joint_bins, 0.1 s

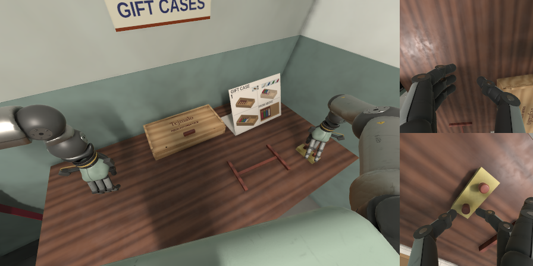R joints 79 57 -127 30 -56 35 -70, 465 -724 865, 1 1 -100, -83 56 0, 35, tips 0 -28 145, 23 103 129, 0 25 147, -23 103 129. L joints 112 55 -120 129 -73 3 -19, 408 263 1011, 0 -1 -100, 100 0 0, 39, tips 0 30 145, 23 -28 147, 0 -27 147, -23 -28 146. Torso joints 819. Base. Head -12 50. Camera 130 -18 1541, 63 -13 -77, -21 -98 0

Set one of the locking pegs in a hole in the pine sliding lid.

125 126 127 125 131 131 129 52 128 130 128 128 128 128 128 126 128 128 128 128 128 128 128 128 128 128 128 80 128 128 128 128 128 128 128 128 128 128 128 128 128 128 128 128 128 128
